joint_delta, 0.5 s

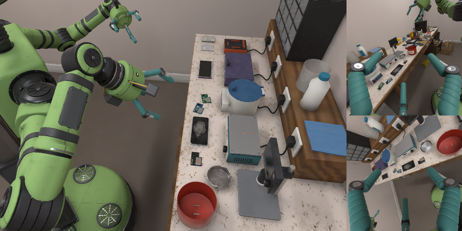R joints 82 113 -33 142 -79 86 76, 322 -382 410, 67 -14 -73, -53 -78 -34, 102. L joints 48 29 -24 84 124 -83 136, 494 54 347, -17 -98 -7, -95 15 27, 102. Torso joints 706. Camera 58 -793 879, 41 53 -74, 79 -61 0

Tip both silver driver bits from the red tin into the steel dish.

R488488530487511518500501 L509502501504502501512500 T469
